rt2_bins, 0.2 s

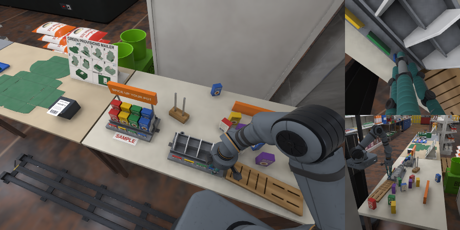R 311 158 48, 0 0 -100, 98 22 1, 24. Base. Camera 3 208 816, 50 31 -81, 52 -85 0

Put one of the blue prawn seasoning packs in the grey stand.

0 128 128 149 128 128 128 207 128 128 128
